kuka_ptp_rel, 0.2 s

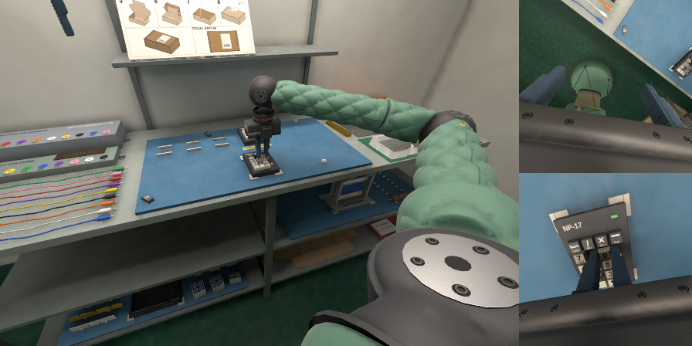R joints 71 78 -64 119 89 -98 60, 625 -483 58, 0 0 -100, -36 -93 0, 17. L joints 125 25 -88 97 -56 102 -104, 640 -27 436, 0 0 -100, 0 -100 0, 110. Torso joints 486. Base. Camera 127 -60 459, 62 -51 -60, -64 -77 0

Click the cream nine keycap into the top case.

R: PTP_REL {A1 -0.05, A2 -0.01, A3 -0.01, A4 0.01, A5 0.06, A6 0.02, A7 0.02}
R: GRIP(26.7)
